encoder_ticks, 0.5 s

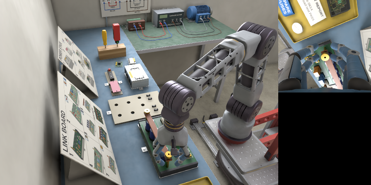R joints -22 17 88 3 72 41, 817 219 102, 2 7 -100, 94 -34 0, 31, tips 19 -24 146, 18 24 147, -18 24 146, -18 -23 147. Torso joints 148. Base. Camera 1037 591 715, -23 -75 -62, -96 29 0
1796,2243,3049,2086,2872,2518,31,19,-24,146,18,24,147,-18,24,146,-18,-23,147,148,0,0,2048

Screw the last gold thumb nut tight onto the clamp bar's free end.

1795,2242,3050,2090,2920,1775,32,19,-23,146,18,24,147,-18,24,146,-18,-23,147,148,0,0,2048
